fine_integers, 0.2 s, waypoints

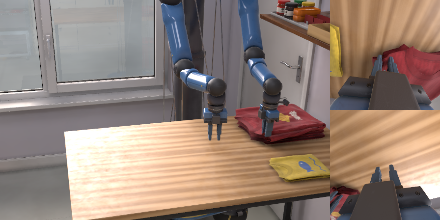R 585 -234 95, 0 1 -100, -41 -91 -1, 25. L 583 37 63, -5 1 -100, -99 13 5, 20. Base. Camera 2070 -1130 944, -84 38 -39, 41 91 1
58503,-23447,9451,-30648,6536,19,2540,58328,3703,6300,20458,-23398,-653,1958,0,0,0

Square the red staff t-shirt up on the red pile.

58507,-23449,9448,-30649,6535,17,2540,58170,3781,6263,20458,-23402,-645,1458,2,7,-1
